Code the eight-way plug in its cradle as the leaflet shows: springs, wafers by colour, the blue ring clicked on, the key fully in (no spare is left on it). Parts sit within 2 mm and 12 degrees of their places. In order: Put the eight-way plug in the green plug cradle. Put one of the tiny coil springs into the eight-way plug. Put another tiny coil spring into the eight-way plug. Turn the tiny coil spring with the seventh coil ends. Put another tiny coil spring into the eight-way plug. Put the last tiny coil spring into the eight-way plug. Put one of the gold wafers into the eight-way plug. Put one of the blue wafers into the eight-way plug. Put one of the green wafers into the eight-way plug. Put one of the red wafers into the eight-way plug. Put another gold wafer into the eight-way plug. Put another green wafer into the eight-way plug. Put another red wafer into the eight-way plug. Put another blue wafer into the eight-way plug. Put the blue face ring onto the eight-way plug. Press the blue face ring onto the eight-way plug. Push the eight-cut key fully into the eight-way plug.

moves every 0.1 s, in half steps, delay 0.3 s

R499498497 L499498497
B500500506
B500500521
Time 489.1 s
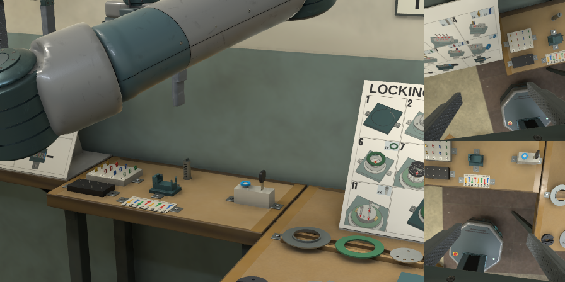C518 R468582559500600500586500450128e528523500 L397576631500600500586500450128e315521610

B500500539
B500500550
B500500550
L499498497 B500500539
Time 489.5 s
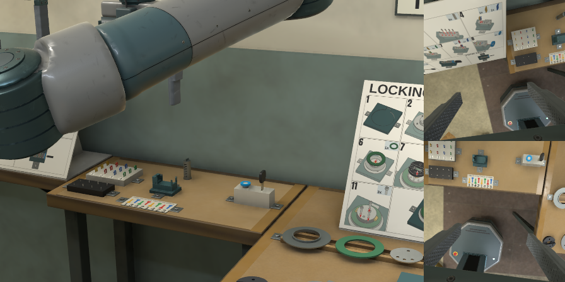C518 R463582564500600500589500455128e526523509 L387576632500600500589500455128e306521606

B500500520
hold
hold
R503500497
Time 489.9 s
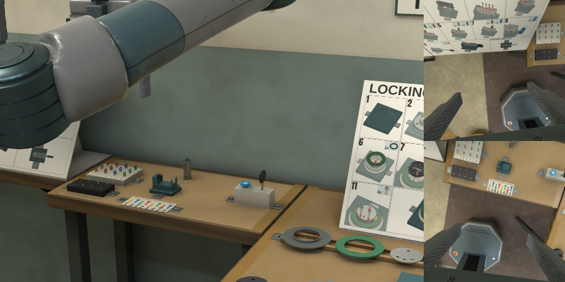C518 R449582573500600499594499465128e520523525 L367576632501600500594499465128e291521597

hold
hold
R507506516500500500460 L499498497
R520516534500502500460
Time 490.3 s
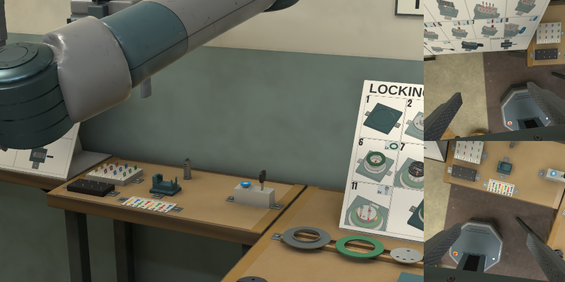C518 R451582573500600500594500465128e520523525 L368576632500600500594500465128e291521597

R534532564500502500460
R543542585500504500460
R548550598500504500460
R551554603503504499460e483536532
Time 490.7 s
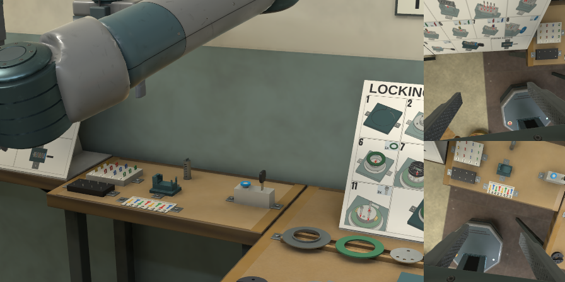C518 R453585578500600499593500464088e520526526 L368576632500600500594500465128e291521597

R552558604503504499474
R553560602503504499500
R553562602503504499500
R553566602503504499500
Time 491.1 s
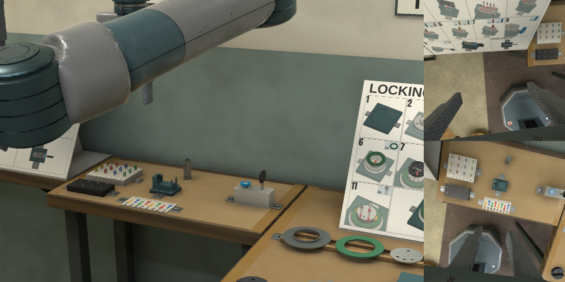C518 R461594595500600499593500462030e517532531 L368576632500600500594500465128e291521597

R549570600503504499500
R548574598503504499500
R546578593503504499500
R546584588503504499500
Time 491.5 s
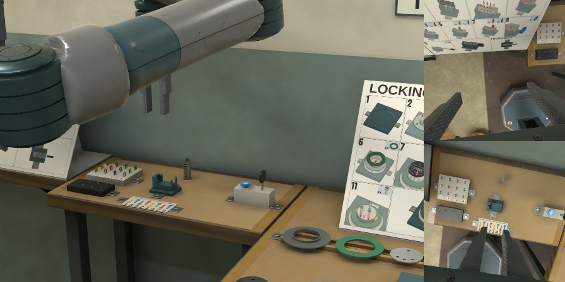C518 R470605612499600499592500460030e512539538 L368576632500600500594500465128e291521597

R541592580503504497500
R536596571
R526588552
R517572533503502499500
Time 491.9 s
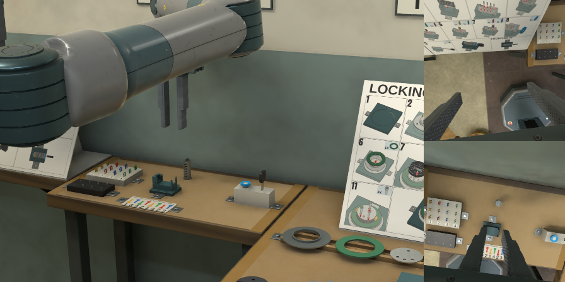C518 R478619627499600499591500458030e504548546 L368576632500600500594500465128e291521597

R508546516
hold
hold
hold
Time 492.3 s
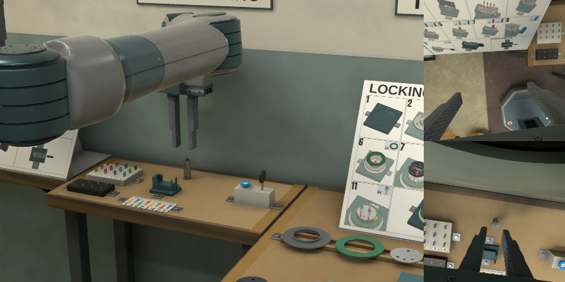C518 R481632635500600499590500457030e497556551 L368576632500600500594500465128e291521597

hold
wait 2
R500496494
hold
hold
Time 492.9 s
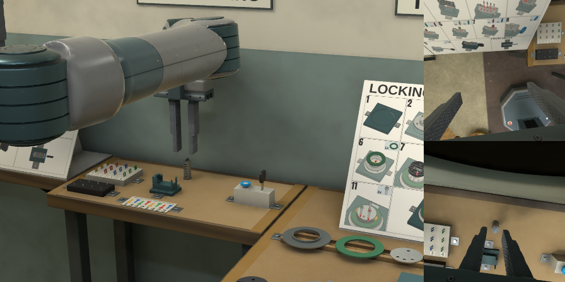C518 R481633635500600500590500457030e497557551 L368576632500600500594500465128e291521597

hold
hold
R501486498500486500500
R503478499500470500500
R503488499500458500500
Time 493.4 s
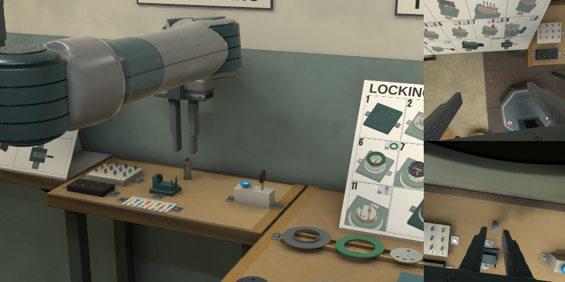C518 R481633635500600500590500457030e498557551 L368576632500600500594500465128e291521597

R503506499500458500500
R503514499500470500500
hold
hold
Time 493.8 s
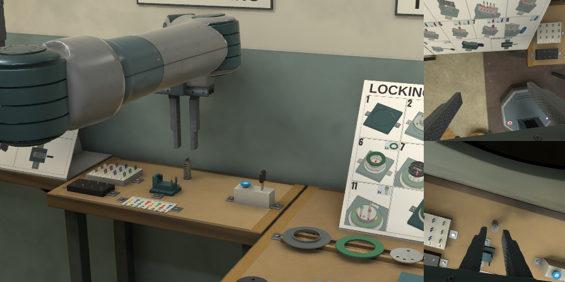C518 R482631635500600500597500475030e497556551 L368576632500600500594500465128e291521597

hold
R500498496
hold
R500504496
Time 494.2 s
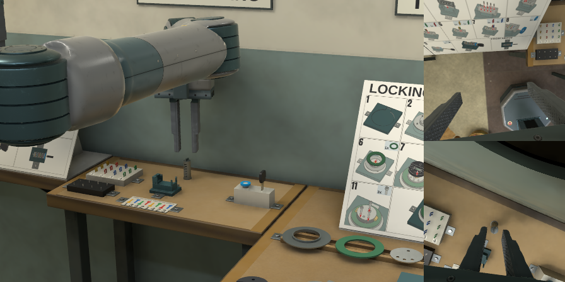C518 R482632635500600500598500482030e497557551 L368576632500600500594500465128e291521597

R500514496
R502526496
R502536496
R499540497
R499534497
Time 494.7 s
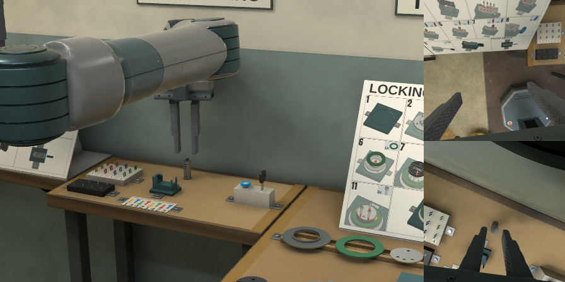C518 R482634635500600500598500482030e497558551 L368576632500600500594500465128e291521597

R501524498
R502512496
hold
hold
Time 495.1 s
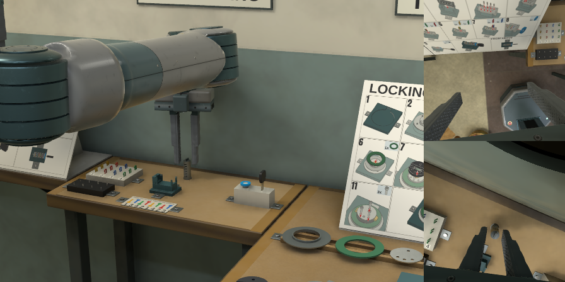C518 R482641635500600500598500482030e496561552 L368576632500600500594500465128e291521597

R502498496502500501470
hold
hold
hold
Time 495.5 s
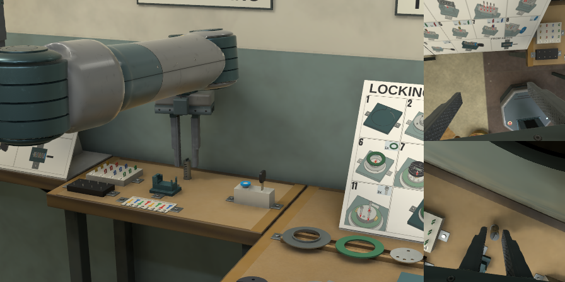C518 R482641635500600500598500482022e496562551 L368576632500600500594500465128e291521597

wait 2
R499492497
R499486497500502500500
R499484497500518500500
R499486497500540500500
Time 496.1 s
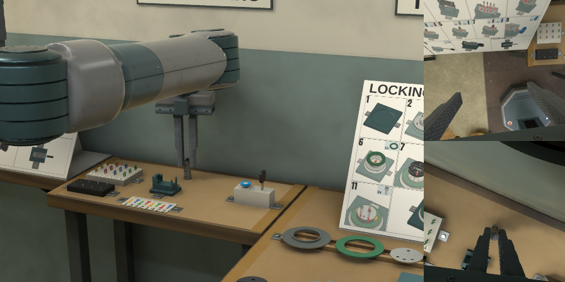C518 R482641635500600500598500482016e497562551 L368576632500600500594500465128e291521597

R500490496500566500500
R500490496500584500500
R500490496500594500500
R499490497500598500500
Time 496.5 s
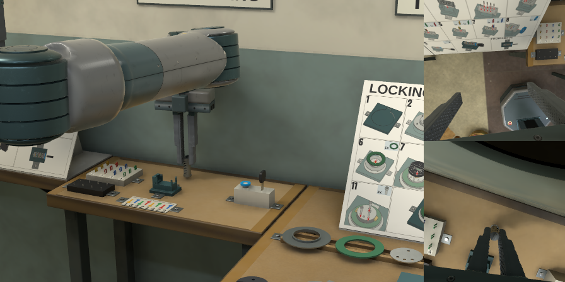C518 R482639635500600500593500464016e497561551 L368576632500600500594500465128e291521597

R499494497500598500500
R499498497500600500500e490496504
R501502498502600501500
R501504498502598501500
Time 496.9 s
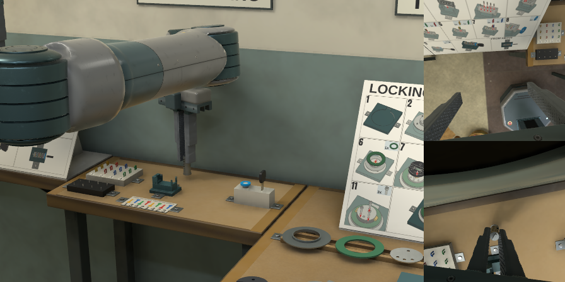C518 R482638635500600500560500420016e497560551 L368576632500600500594500465128e291521597

R502504496502584501500
R500506496500568500500
R500506496500544500500
R499508497
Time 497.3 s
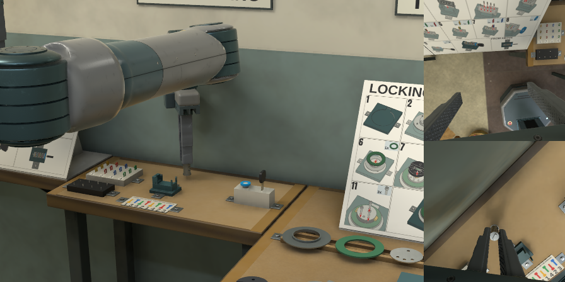C518 R482639635500600500509500400016e497559551 L368576632500600500594500465128e291521597

R501508498
R501506498
hold
R502500496500500500514
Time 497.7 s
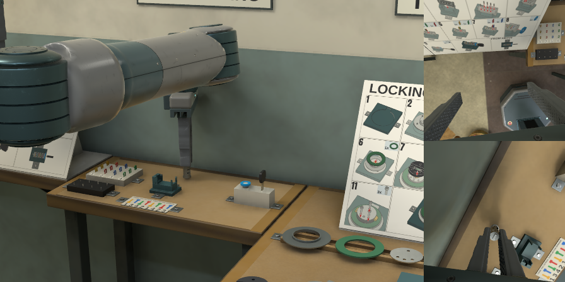C518 R482641635500600500490500401016e496560551 L368576632500600500594500465128e291521597

hold
hold
R499498497
R499498497501500503500
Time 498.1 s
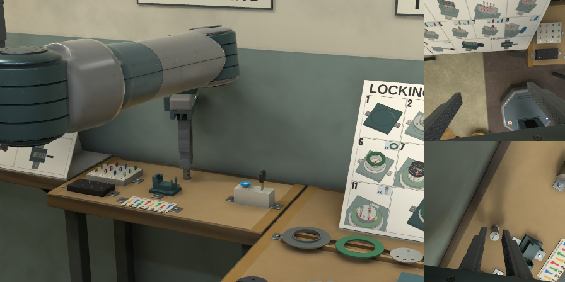C518 R482641635500600500490500401030e496561551 L368576632500600500594500465128e291521597

R499498497502504512500
R502500496503508525500
R502502496506514544500
R502504496509518558500
R502504496514522566500
R502504496517522570500
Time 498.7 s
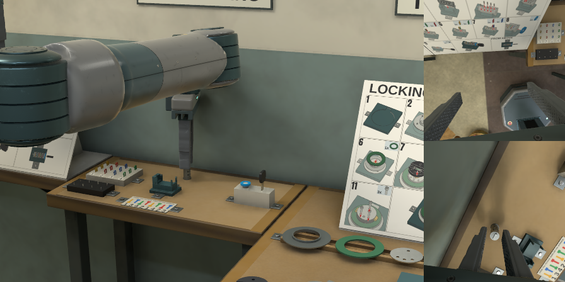C518 R482641635492600501487500401030e499563550 L368576632500600500594500465128e291521597

R506506496518524572500
R505508498518524572500
R503508497520522573500
R501506498523522570500
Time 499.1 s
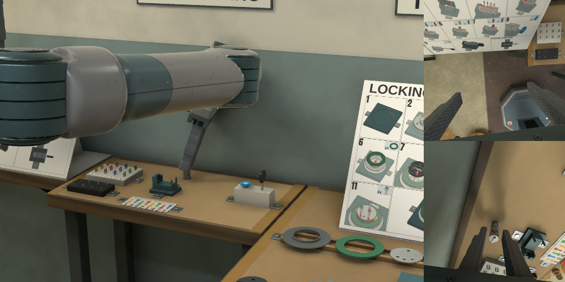C518 R481642635458590512476501403030e508573541 L368576632500600500594500465128e291521597

R500502496523520559500
R500500496518516544500
R500498496513510527500
hold
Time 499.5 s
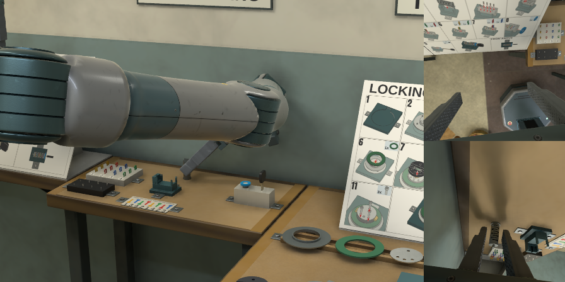C518 R482644635429564528463500407030e513588532 L368576632500600500594500465128e291521597

hold
hold
hold
hold
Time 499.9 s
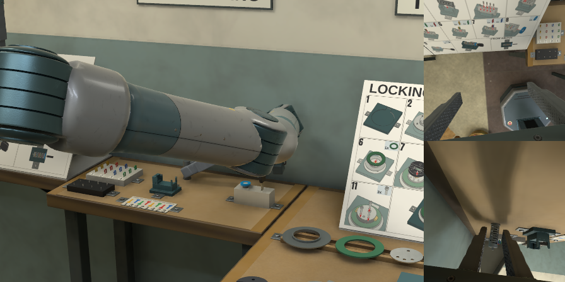C518 R482644635422550537457500410030e513593529 L368576632500600500594500465128e291521597

hold
R497498497
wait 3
R497498497
R497498497500498500500
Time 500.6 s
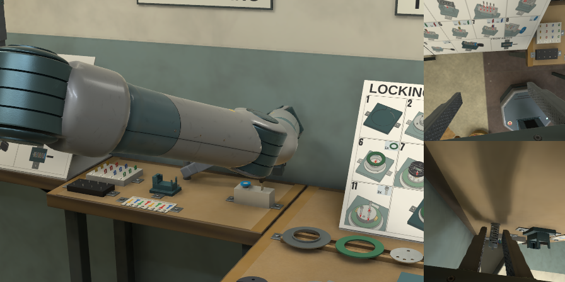C518 R482644635422550537457500410030e513593529 L368576632500600500594500465128e291521597

hold
hold
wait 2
R499498497500500500470
hold
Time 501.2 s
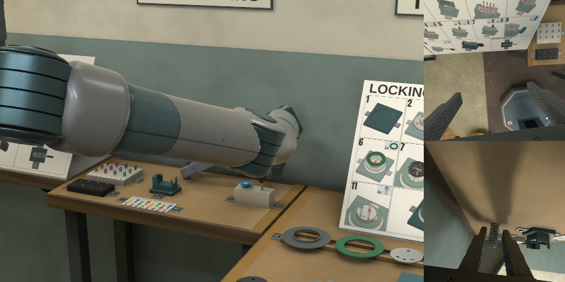C518 R482644635421550536458500409030e513593530 L368576632500600500594500465128e291521597

hold
hold
hold
hold
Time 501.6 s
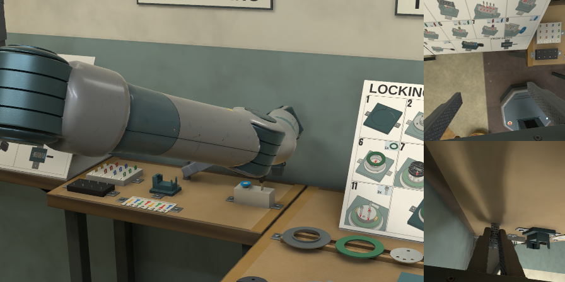C518 R482644635421550536458500409016e512593530 L368576632500600500594500465128e291521597

R497490497
R497480497499500497500
R498470495496500490500
R499462493489500478500
R495456487483500458500
R491454479472500441500
R488456471469500429500
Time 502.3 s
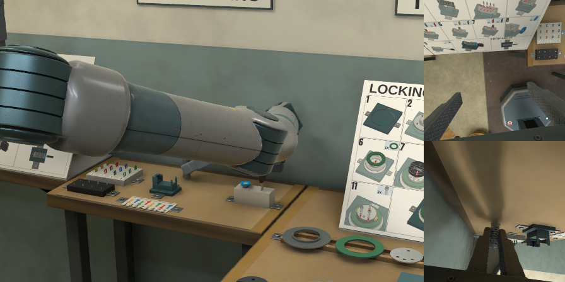C518 R482642635423553535458500409016e515590528 L368576632500600500594500465128e291521597

R487462464467500424500
R484470459465500423500
R482476456465502423500e451388566
R482482454463502422500
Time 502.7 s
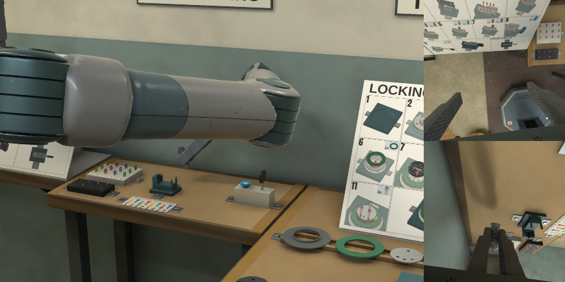C518 R480635632445580525458500409016e520572530 L368576632500600500594500465128e291521597

R480488453464502420500
R480494453464500420500
R480502455465500423500
R483510458466500425500
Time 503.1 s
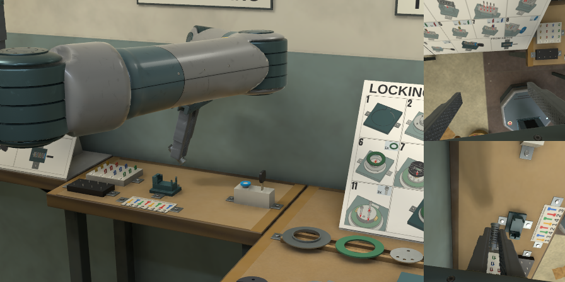C518 R477632625485599506458499409016e511555541 L368576632500600500594500465128e291521597

R483516463470502431500
R484526470477500450500
R488532478486500471500
R495528485
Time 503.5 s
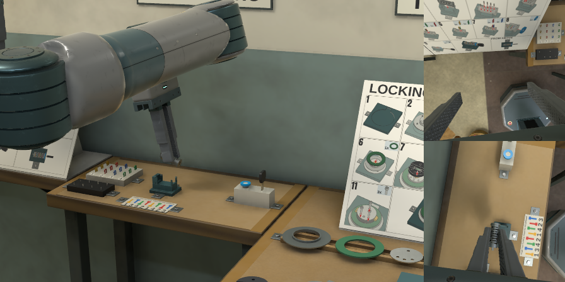C518 R474633618529595486457500410016e491550555 L368576632500600500594500465128e291521597

hold
hold
hold
hold
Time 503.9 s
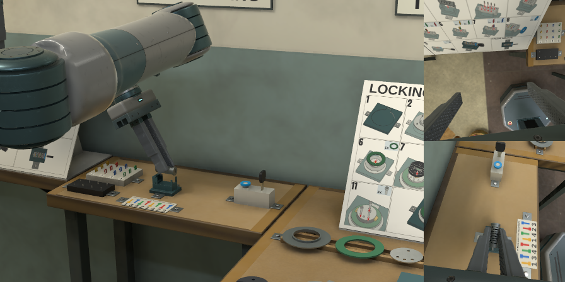C518 R472638615545586479457500410016e483553559 L368576632500600500594500465128e291521597

hold
hold
hold
R503498497
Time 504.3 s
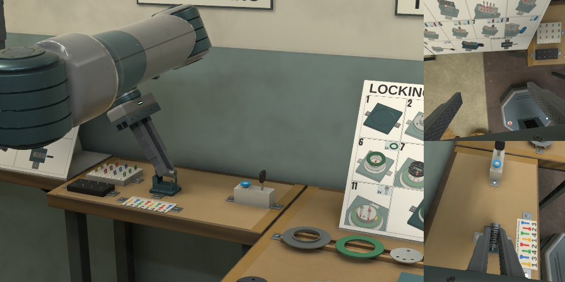C518 R472638615545587479457500410016e483553559 L368576632500600500594500465128e291521597

hold
hold
R501498498
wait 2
R501502498
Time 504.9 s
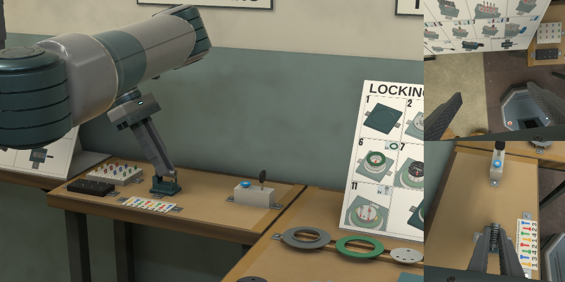C518 R472638615545587479457500410016e483553559 L368576632500600500594500465128e291521597

R503506497
R503506497
R503506497
R502506496
hold
R500506494
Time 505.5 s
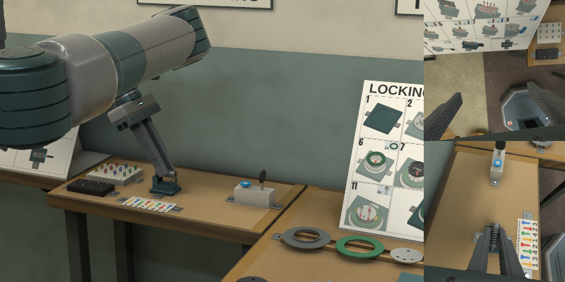C518 R472639615545587479457500410016e483554559 L368576632500600500594500465128e291521597

hold
R500506496
R502506496
hold
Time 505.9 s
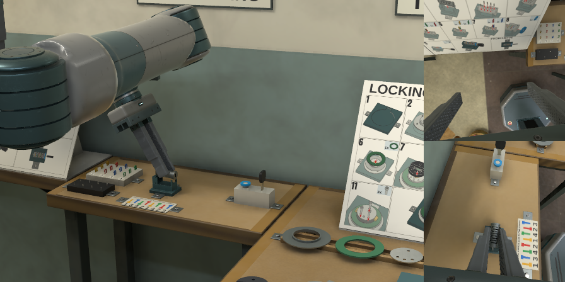C518 R472639615545587479457500410016e483554559 L368576632500600500594500465128e291521597

hold
hold
R500502496
R500500496
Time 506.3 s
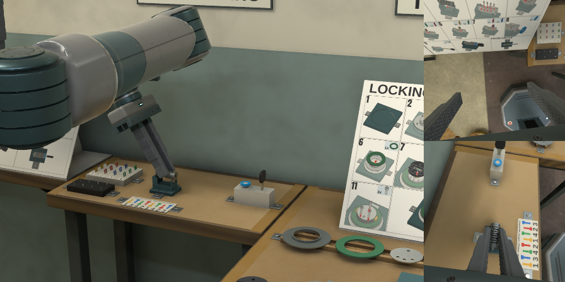C518 R472639615545587479457500410016e483554559 L368576632500600500594500465128e291521597

hold
R500502496
hold
R502502496
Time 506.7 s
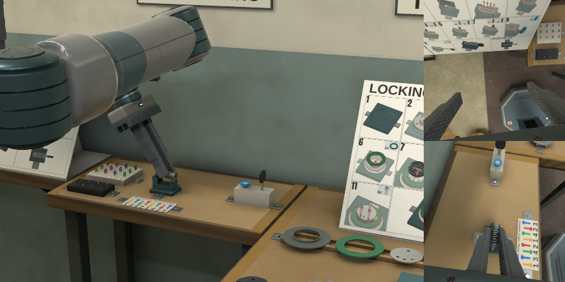C518 R472639615545587479457500410016e483554559 L368576632500600500594500465128e291521597

R503502499
R503504499
hold
R501506498
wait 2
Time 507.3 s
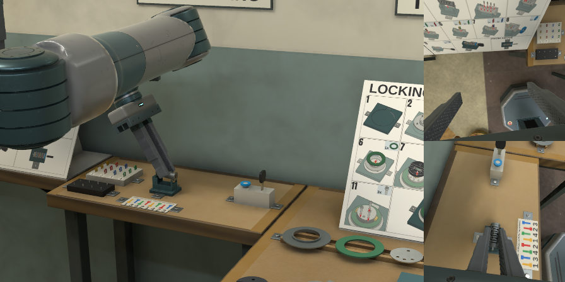C518 R472639615545587478457500410016e483554559 L368576632500600500594500465128e291521597

R501502498
R501498498
hold
R501500498
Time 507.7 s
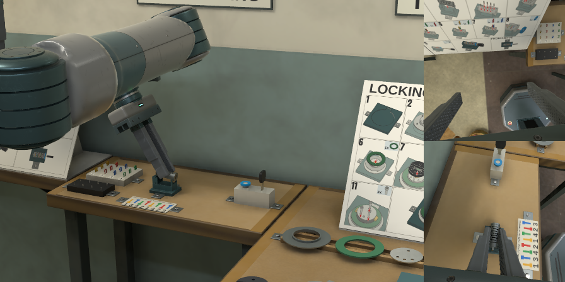C518 R472639615545587478457500410016e483554559 L368576632500600500594500465128e291521597

R502502496
R500502494
R499502493
R499502491
R500504494
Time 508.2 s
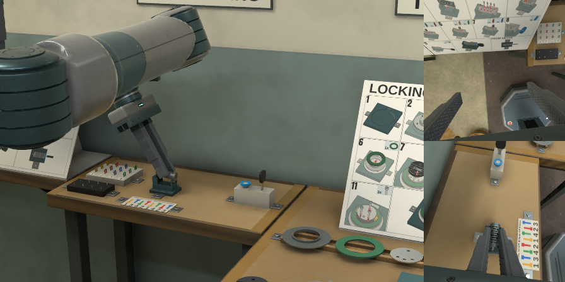C518 R472639615545587479457500410016e483554559 L368576632500600500594500465128e291521597

R502504496
hold
hold
hold
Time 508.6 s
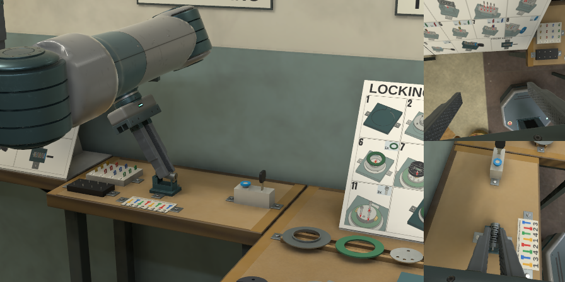C518 R472639615545587479457500410016e483554559 L368576632500600500594500465128e291521597

R502500496497500497500
R502498496495500491500
R502496496489500485500
R503496497485500479500
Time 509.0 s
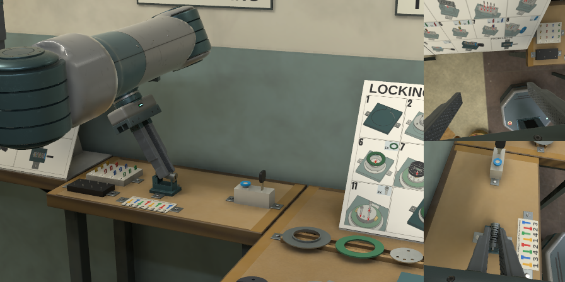C518 R472639615545587479457500410016e483554559 L368576632500600500594500465128e291521597

R502494496488500482500
R502494496
hold
hold
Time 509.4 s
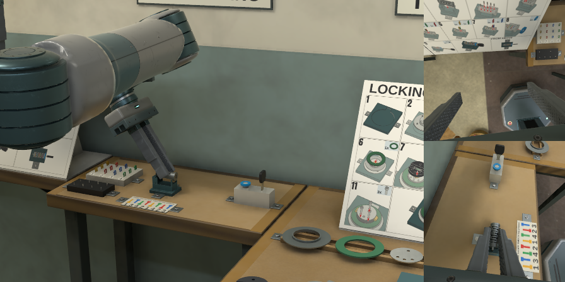C518 R472639615552581473457498410016e477556561 L368576632500600500594500465128e291521597

hold
hold
hold
R501500498
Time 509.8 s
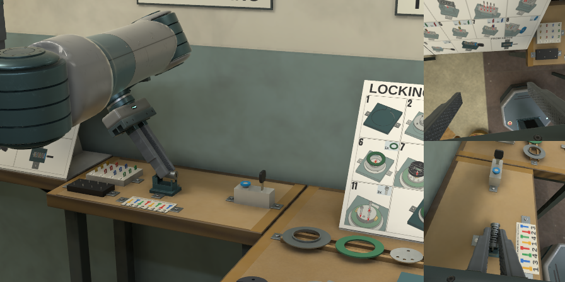C518 R473639615555579472457497410016e474556562 L368576632500600500594500465128e291521597

hold
R503502499
hold
hold
R502502496
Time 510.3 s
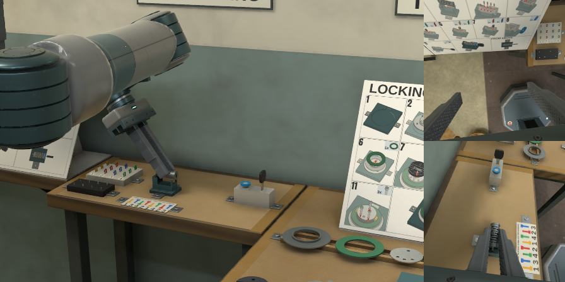C518 R472639615555579472457497410016e473557562 L368576632500600500594500465128e291521597

hold
R500502496
hold
hold
hold
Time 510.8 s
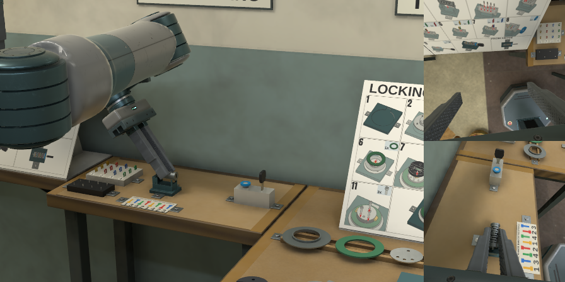C518 R473640615555579472457497410016e473557562 L368576632500600500594500465128e291521597

hold
R502502496
R502504496
R501508498
R499508497
